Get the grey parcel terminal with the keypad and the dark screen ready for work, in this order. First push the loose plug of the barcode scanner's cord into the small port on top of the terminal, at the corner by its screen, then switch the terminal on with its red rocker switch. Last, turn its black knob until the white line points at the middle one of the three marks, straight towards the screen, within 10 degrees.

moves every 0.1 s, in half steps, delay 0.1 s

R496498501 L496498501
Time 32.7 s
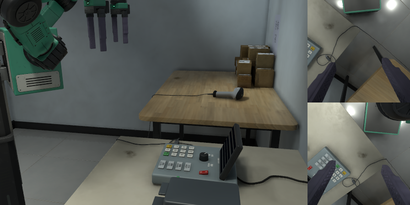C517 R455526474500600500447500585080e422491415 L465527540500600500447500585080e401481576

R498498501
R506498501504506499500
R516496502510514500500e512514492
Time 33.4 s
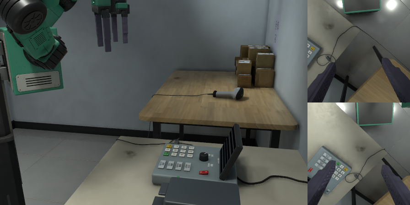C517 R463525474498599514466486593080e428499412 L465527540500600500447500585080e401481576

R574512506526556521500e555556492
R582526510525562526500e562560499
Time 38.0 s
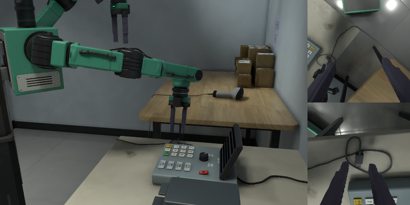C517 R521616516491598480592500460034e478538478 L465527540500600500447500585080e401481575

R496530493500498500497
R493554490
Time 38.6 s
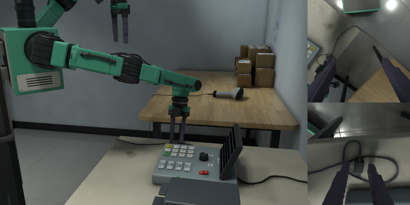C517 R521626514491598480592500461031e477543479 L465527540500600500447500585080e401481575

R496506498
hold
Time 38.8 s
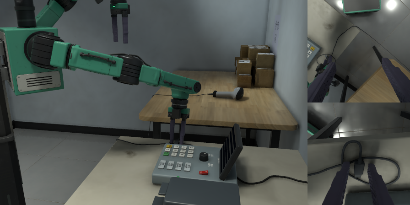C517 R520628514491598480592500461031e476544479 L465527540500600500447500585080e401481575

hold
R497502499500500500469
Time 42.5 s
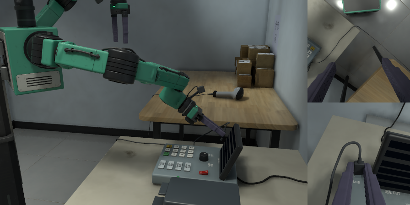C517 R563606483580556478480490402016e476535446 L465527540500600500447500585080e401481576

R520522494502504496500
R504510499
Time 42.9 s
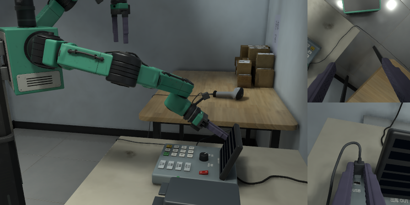C517 R566609482581554478478492403016e476537449 L465527540500600500447500585080e401481576

hold
hold
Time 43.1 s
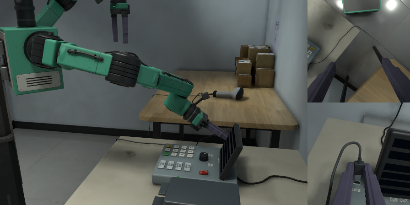C517 R566609482581554478479492403016e476537449 L465527540500600500447500585080e401481576

R493506500
R487514499498502501500
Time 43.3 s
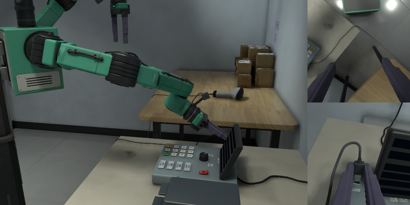C517 R566610482581555478479492403016e476538449 L465527540500600500447500585080e401481576

R490514500
R493510500
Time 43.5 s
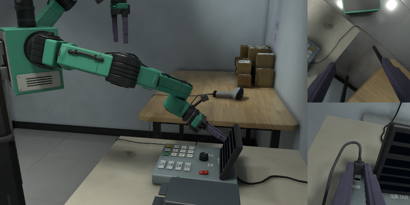C517 R565612481580555476478491403016e476538450 L465527540500600500447500585080e401481576

R496506501
R497502499
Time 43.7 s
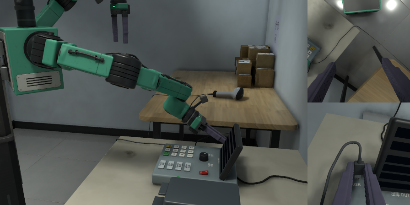C517 R564613482580555476478491403016e476539450 L465527540500600500447500585080e401481576

R498500501
R498500501501500497500e503498508
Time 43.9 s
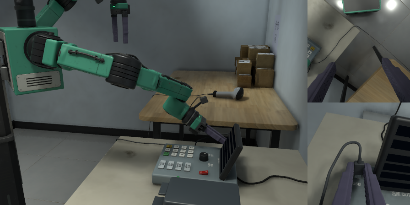C517 R565613482580555477478491403016e476539450 L465527540500600500447500585080e401481576

R498500501500500493500
R498500501501500487500
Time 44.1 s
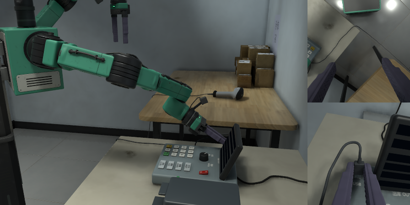C517 R565613482582553477478492403016e477539451 L465527540500600500447500585080e401481575

R494502502504500481500e505498518
R489504502505500475500e513480544
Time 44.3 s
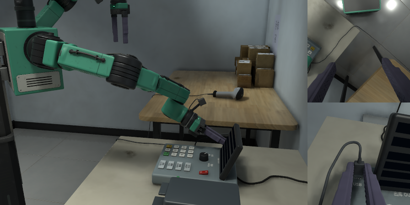C517 R564614482585547477477494403016e477539452 L465527540500600500447500585080e401481575

R491506501504500478500e514478556
R493504500504500485500e510484551
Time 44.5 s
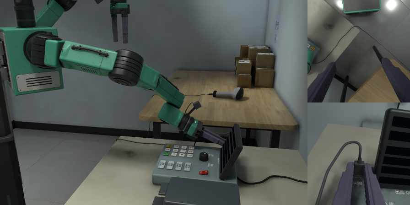C517 R564614482589539478477498403016e479536458 L465527540500600500447500585080e401481575

R494504499503500493500
hold
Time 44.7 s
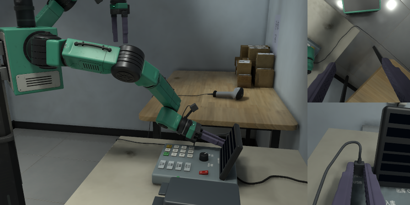C517 R564614481591536478477500403016e479535460 L465527540500600500447500585080e401481575

R497502499
hold
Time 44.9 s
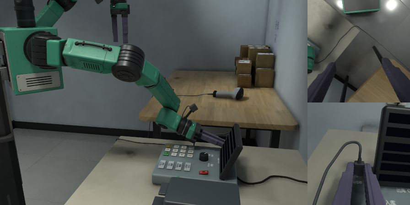C517 R564614481591536478477500403016e479535461 L465527540500600500447500585080e401481575

hold
R497506499
R497512499
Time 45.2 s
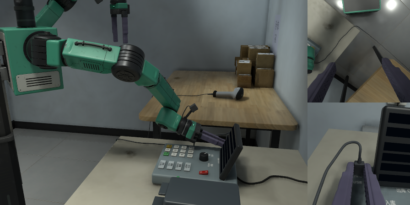C517 R564614481591536478477500403016e479535461 L465527540500600500447500585080e401481575

R497516499
R497520499
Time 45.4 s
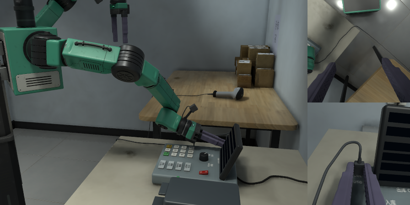C517 R564614481591535478477500403016e479536462 L465527540500600500447500585080e401481575

R497524499
R497526499501500504500
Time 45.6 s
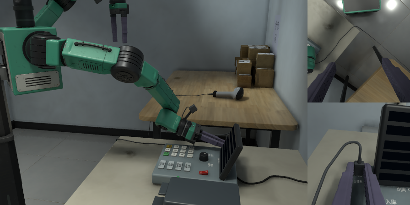C517 R563615481591534478477500403016e479537462 L464527540500600500447500585080e401481575

R497520499
hold
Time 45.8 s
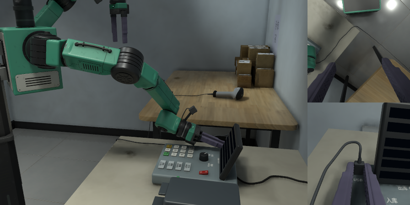C517 R564616481591534478477500403016e479537463 L464527540500600500447500585080e401481575

hold
hold
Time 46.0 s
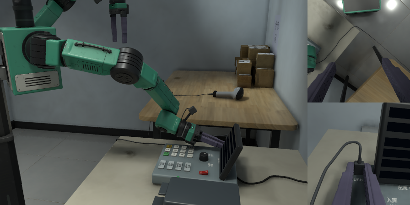C517 R563616481592533478476500403016e479538463 L464527540500600500447500585080e401481575

R497508499
R497498499
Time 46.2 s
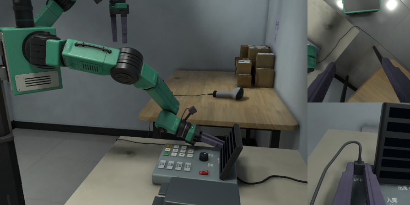C517 R563616481592534478476500403016e479538463 L464527540500600500447500585080e401481575

R497494499
hold
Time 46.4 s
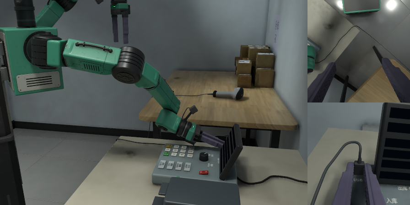C517 R564616481591536478477500403016e479536461 L466527540500600500447500585080e401481575

hold
hold
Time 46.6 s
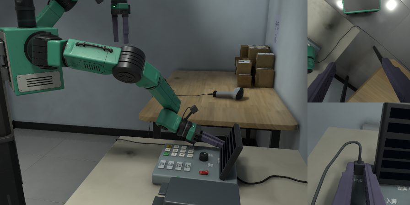C517 R564616481591536478477500403016e479536461 L465527540500600500447500585080e401481575

R496494501499500498510
R496494501499500498509
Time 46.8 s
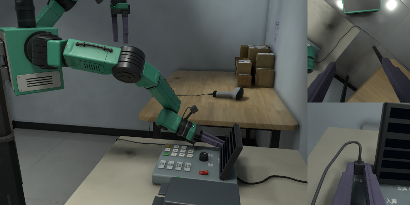C517 R564616481591536478477500403016e479536461 L465527540500600500447500585080e401481575

hold
hold
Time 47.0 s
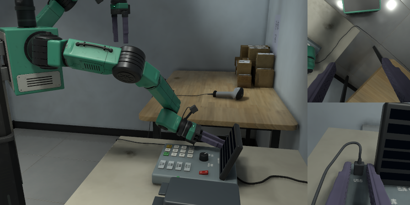C517 R563615481591536478477500403026e479536461 L465527540500600500447500585080e401481576

hold
hold
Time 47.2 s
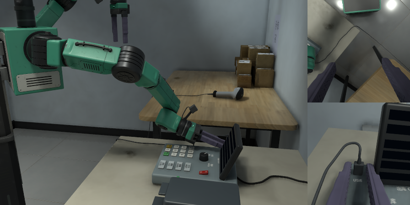C517 R563615481591536478477500403025e479536461 L465527540500600500447500585080e401481575

hold
R497498499
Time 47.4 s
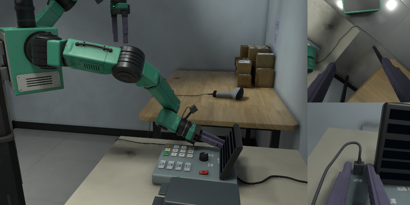C517 R563615481591536478477500403025e479536461 L465527540500600500447500585080e401481575

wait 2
R479488505
R457476507e502474484
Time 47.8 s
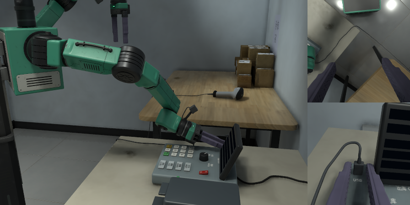C517 R563615481591536478477500403025e479535460 L465527540500600500447500585080e401481575

R443460502502500503500e500460468
R440452490503502508493
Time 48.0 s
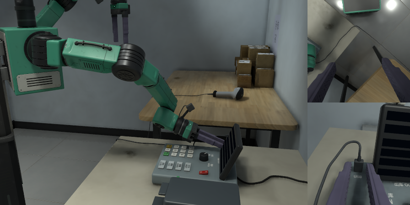C517 R559613482591536479477500403025e479533459 L465527540500600500447500585080e401481575

R451468456503502519500
R466488424506500530487e462482383
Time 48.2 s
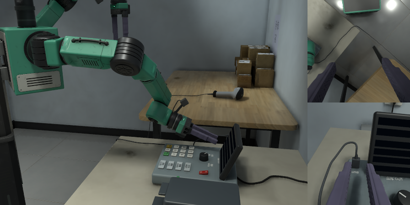C517 R553608482590539479477500403025e479528453 L465527540500600500447500585080e401481576

R473500410507500536500e438504368
R475500406507500536496e429512384
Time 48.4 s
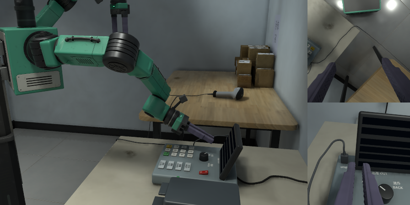C517 R548607472583552480477500403012e470526434 L465527540500600500447500585080e401481575

R475498406507500536500e427512407
R474498411507498536494e428512426
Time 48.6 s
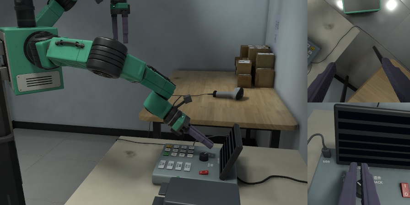C517 R546607464577561481476499403006e466526428 L465527540500600500447500585080e401481575

R475500416509498535500
R476508425508500533500
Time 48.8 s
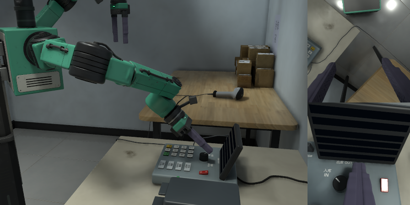C517 R543607454568572483477499403000e458528419 L465527540500600500447500585080e401481576

R485526450505500521500
R493542476
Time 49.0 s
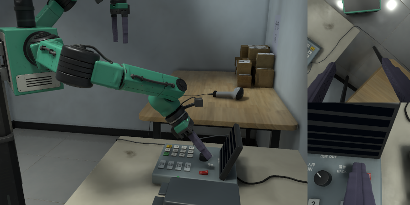C517 R540608445558580486477500403000e453529415 L465527540500600500447500585080e401481576

R496536493
R497518499
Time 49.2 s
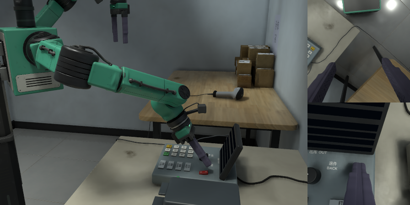C517 R540613442556582487477500403000e453529416 L465527540500600500447500585080e401481576

R494512499
R496510501
